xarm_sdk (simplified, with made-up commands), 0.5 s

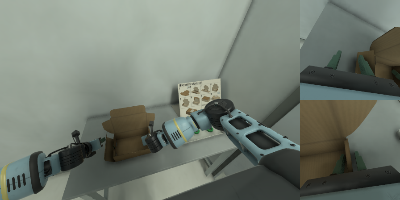R 513 -120 25, 67 -7 -74, 1 -99 11, 30. L 517 190 78, 70 -16 -70, 0 -97 23, 53. Base. Head -15 37. Camera 131 -22 627, 77 -20 -61, -25 -97 0
right.set_servo_cartesian([512.9, -120.2, 25.0, 171.6, -41.7, 6.3])
right.set_gripper_position(230)
left.set_servo_cartesian([516.9, 190.1, 78.2, 162.1, -42.7, 12.2])
left.set_gripper_position(406)
base.move(0.0, 0.0, 0.0)
head.move(-14.6, 37.4)

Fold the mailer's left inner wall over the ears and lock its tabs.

right.set_servo_cartesian([514.8, -120.9, 11.1, 170.4, -43.8, 6.4])
left.set_servo_cartesian([517.3, 138.7, 75.3, 146.3, -38.5, 22.0])
left.set_gripper_position(409)
base.move(-0.1, -0.1, 0.0)
head.move(-14.5, 37.4)
